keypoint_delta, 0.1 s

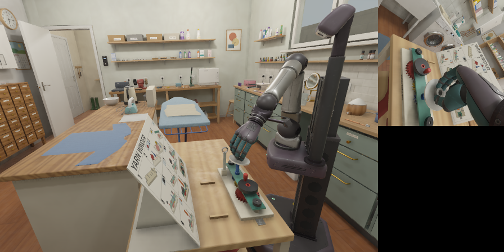R 191 350 616, -32 95 3, -54 -16 -83, 17, tips 14 31 124, 22 61 125, 4 64 126, -13 56 121, -28 58 109. Base. Camera 469, -1 33 94, 100 4 0

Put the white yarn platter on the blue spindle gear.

R501501500489497488505501513t498513496i499495498m500490496r500501500l500501500 B500500500
